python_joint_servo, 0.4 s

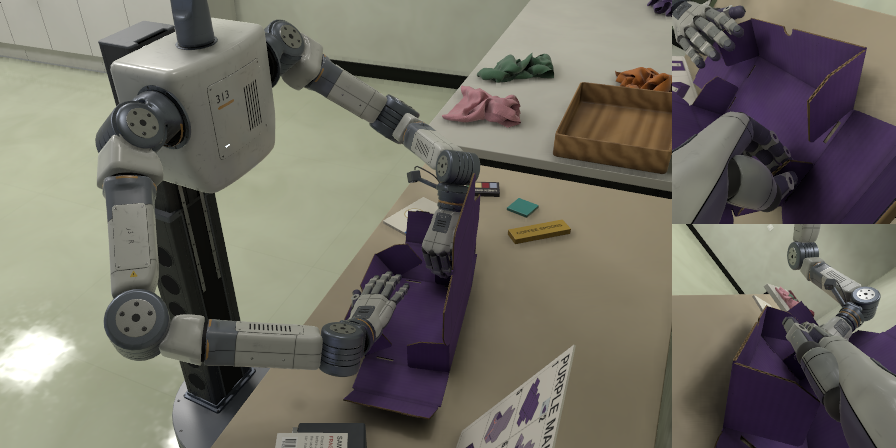R joints 42 44 -62 84 126 -59 -105, 487 -102 53, 11 50 -86, -30 84 45, 29, tips 56 104 74, 27 144 97, 4 153 102, -18 145 97, -40 121 88. L joints 40 34 -49 94 69 -75 -57, 518 126 48, 15 14 -98, 8 99 15, 0, tips 16 -42 122, 20 -55 124, 4 -52 125, -12 -48 120, -28 -53 109. Torso joints 720. Base. Camera 946 -925 964, -45 68 -57, 86 51 -7
right.servo_j([0.724, 0.766, -1.087, 1.460, 2.207, -1.028, -1.835])
right.gripper.move(0.029)
right.move_thumb(0.056, 0.104, 0.074)
right.move_index(0.027, 0.144, 0.097)
right.move_middle(0.004, 0.153, 0.102)
right.move_ring(-0.018, 0.145, 0.097)
right.move_little(-0.040, 0.121, 0.088)
left.servo_j([0.691, 0.593, -0.857, 1.640, 1.208, -1.313, -0.990])
left.gripper.move(0.000)
left.move_thumb(0.016, -0.042, 0.122)
left.move_index(0.020, -0.055, 0.124)
left.move_middle(0.004, -0.052, 0.125)
left.move_ring(-0.012, -0.048, 0.120)
left.move_little(-0.028, -0.053, 0.109)
torso.move(0.720)
base.move(0.000, 0.000, 0.000)

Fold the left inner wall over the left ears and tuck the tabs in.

right.servo_j([0.747, 0.662, -1.101, 1.260, 2.259, -1.145, -1.832])
right.move_index(0.027, 0.143, 0.097)
right.move_middle(0.004, 0.154, 0.101)
right.move_little(-0.040, 0.123, 0.085)
left.servo_j([0.692, 0.589, -0.860, 1.630, 1.208, -1.313, -0.997])
left.move_thumb(0.011, -0.073, 0.104)
left.move_index(0.019, -0.034, 0.112)
left.move_middle(0.004, -0.043, 0.120)
left.move_ring(-0.012, -0.046, 0.119)
